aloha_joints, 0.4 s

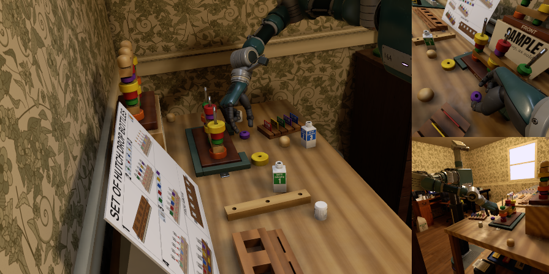R joints 87 67 -109 109 101 -29 8, 487 -149 41, -19 35 -92, 87 50 1, 26, tips 16 18 124, 15 75 125, 6 43 74, -10 40 66, -21 39 60. Torso joints 699. Base. Camera 712 920 572, -9 -89 -45, -98 15 -10
[1.521, 1.174, -1.898, 1.909, 1.759, -0.512, 0.141, 0.27, 0.016, 0.018, 0.124, 0.015, 0.075, 0.125, 0.006, 0.043, 0.074, -0.010, 0.040, 0.066, -0.021, 0.039, 0.060, 0.699, 0.000, 0.000, 0.000]

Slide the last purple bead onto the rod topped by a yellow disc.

[1.466, 1.153, -1.905, 1.880, 1.747, -0.461, 0.118, 0.18, 0.015, 0.024, 0.124, 0.015, 0.067, 0.126, 0.006, 0.044, 0.073, -0.010, 0.040, 0.065, -0.021, 0.039, 0.060, 0.699, 0.000, 0.000, 0.000]
